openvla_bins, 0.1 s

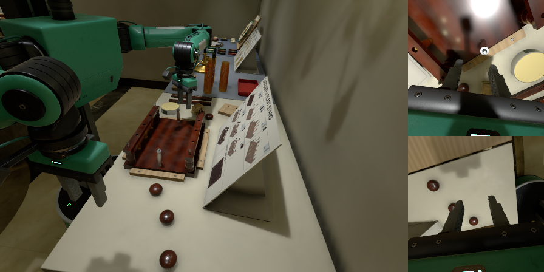R -216 111 383, -5 81 58, -98 -17 14, 43. L -83 -138 878, -6 82 57, -63 -48 61, 46. Base. Camera 514, 5 -81 -58

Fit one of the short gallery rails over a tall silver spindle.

128 128 128 128 128 128 99 126 122 144 127 144 139 106 128 128 128
